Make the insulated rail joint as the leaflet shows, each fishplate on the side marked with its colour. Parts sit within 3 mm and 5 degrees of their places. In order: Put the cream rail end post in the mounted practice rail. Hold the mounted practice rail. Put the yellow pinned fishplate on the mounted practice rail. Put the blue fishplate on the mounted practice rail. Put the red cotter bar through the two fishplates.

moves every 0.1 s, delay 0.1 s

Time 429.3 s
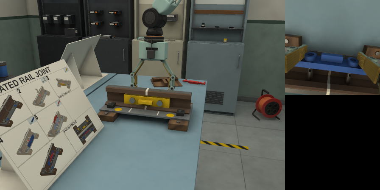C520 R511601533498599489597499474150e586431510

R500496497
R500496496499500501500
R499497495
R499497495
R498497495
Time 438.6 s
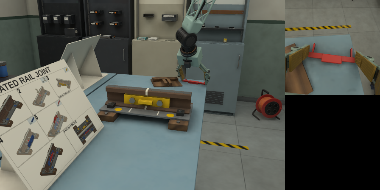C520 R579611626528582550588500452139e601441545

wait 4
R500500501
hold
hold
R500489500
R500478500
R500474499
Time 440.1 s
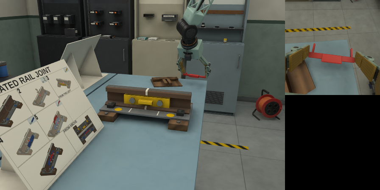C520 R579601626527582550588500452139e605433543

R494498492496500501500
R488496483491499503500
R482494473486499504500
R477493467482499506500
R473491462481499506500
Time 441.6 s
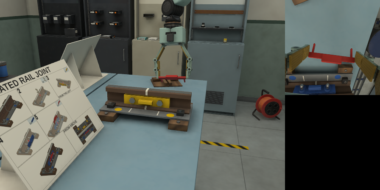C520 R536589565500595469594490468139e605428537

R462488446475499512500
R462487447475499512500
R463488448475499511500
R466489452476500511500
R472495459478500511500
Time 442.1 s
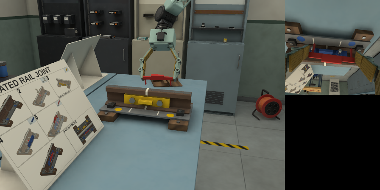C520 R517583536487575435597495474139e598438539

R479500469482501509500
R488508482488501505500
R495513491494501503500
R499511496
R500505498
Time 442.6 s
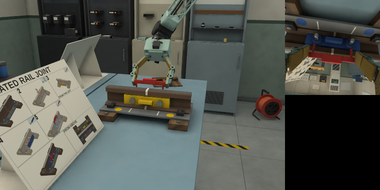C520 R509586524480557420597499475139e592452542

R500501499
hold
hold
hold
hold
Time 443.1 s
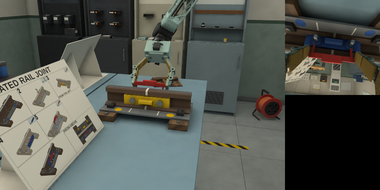C520 R509587524479557421597500475139e592453543

R500502500
R500504500
R500505500
R500505500
R500505500
R500505500
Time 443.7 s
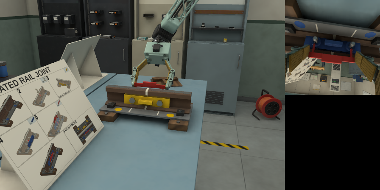C520 R509589524480557421597500475139e591454543

R501505500
R500506500
R500505500
R500505500
R500505501
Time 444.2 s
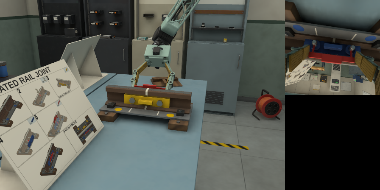C520 R509592524480557421597500475139e590456544

R500505501
R500505500
R500505500
R500505500
R500505500
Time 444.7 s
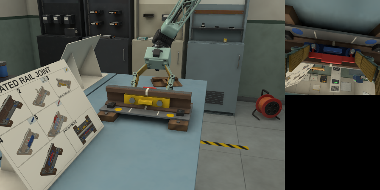C520 R509595524479557421597500475139e589459544

R500505500
R500505500
hold
hold
hold
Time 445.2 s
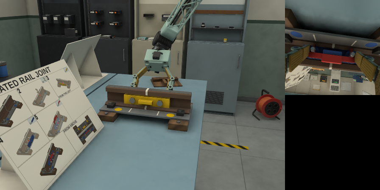C520 R509597524480557420597499475139e589461545

R500502500501500500500
hold
hold
R500500500500500500500
hold
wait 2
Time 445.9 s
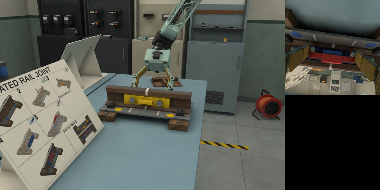C520 R509597524480558421597499475139e589460545

hold
hold
hold
hold
R500500500500500500513
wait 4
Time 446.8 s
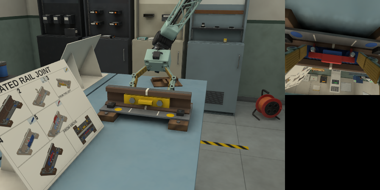C520 R509597524480557421597499475152e589460545

hold
R502493506
R504485513501500500500
R505476519505501500500
R505473520509501500500
R505473518513501500500
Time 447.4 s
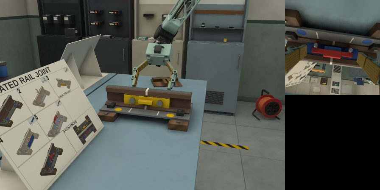C520 R510590530478561424596501473152e592455545

R504478516516502500500
R503482512517502499500
R503484512518502499500
R502485511518502500500
R503484511518502500500
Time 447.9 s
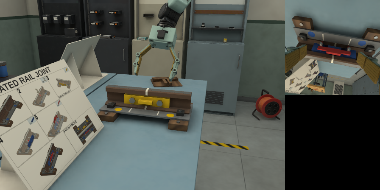C520 R512580537475577442595508471152e601432536

R503484511518502499500
R502485511518502499500
R501487509515502500500
R501491506511501500500
R501496503507501499500
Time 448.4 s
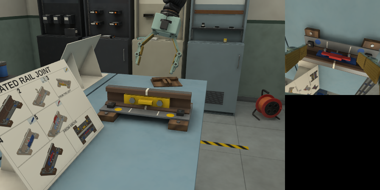C520 R514572543472591469594519471152e608414523

hold
hold
hold
hold
hold
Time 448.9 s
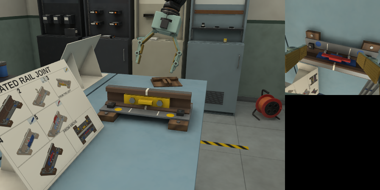C520 R514571544472592473594520471152e609412520

hold
hold
hold
hold
hold
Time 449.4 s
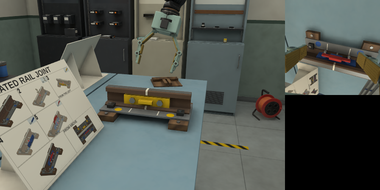C520 R514571544473592473594519471152e609412520

hold
hold
hold
hold
hold
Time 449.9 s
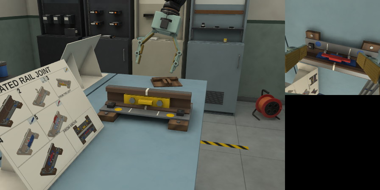C520 R514571544473592473594519471152e609412520

done
